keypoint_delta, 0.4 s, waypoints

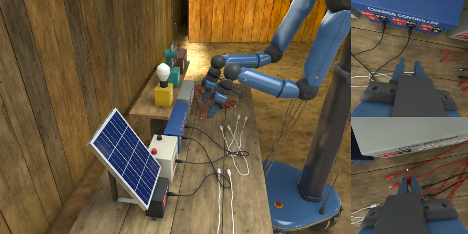R 158 693 1347, -25 97 4, 17 0 99, 12. L 165 646 1113, -34 94 6, 17 0 99, 28. Base. Camera 769, 0 51 86, 100 1 0

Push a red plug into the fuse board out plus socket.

R499501501500499511496500487 L500499500 B500500500
